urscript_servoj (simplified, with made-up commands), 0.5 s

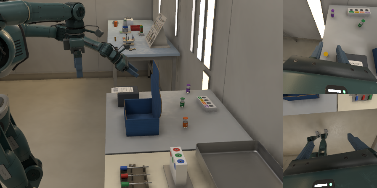R joints -17 121 30 117 -59 85 -141, 362 -317 1178, 0 0 -100, 0 -100 0, 110. L joints 79 30 -96 76 37 -49 53, 696 164 989, 76 -1 -65, -19 -96 -20, 44. Torso joints 471. Base. Camera 300 -1463 1521, 24 90 -37, 97 -26 0
right: servoj([-0.3008, 2.1093, 0.5287, 2.0436, -1.0368, 1.4879, -2.4676])
right: rq_move(0)
left: servoj([1.3857, 0.5229, -1.6687, 1.3206, 0.6432, -0.8490, 0.9337])
left: rq_move(153)
set_torso([0.471])
set_base([0.000, 0.000, 0.0000])

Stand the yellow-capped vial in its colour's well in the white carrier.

right: servoj([-0.3020, 2.1086, 0.5279, 2.0444, -1.0380, 1.4863, -2.4674])
left: servoj([1.3473, 0.3237, -1.5675, 0.9698, 0.8962, -1.1146, 1.1381])
